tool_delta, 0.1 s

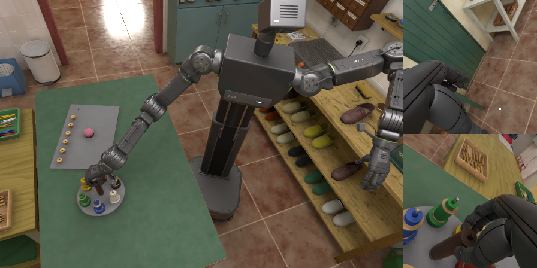R -314 1037 484, 0 100 0, -100 0 -9, 21, tips 13 23 104, 21 56 105, 5 56 105, -8 35 47, -18 35 43. L 640 713 419, 0 100 0, 18 0 98, 81, tips 13 10 103, 18 -89 104, 3 -90 105, -11 -90 102, -24 -88 86. Base. Camera 1156, 10 79 60, 99 -12 0

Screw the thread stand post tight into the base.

R499499499500500495502t500499500i500501500m500501500r501500500l500499501 L500501500500500500500 B500500500
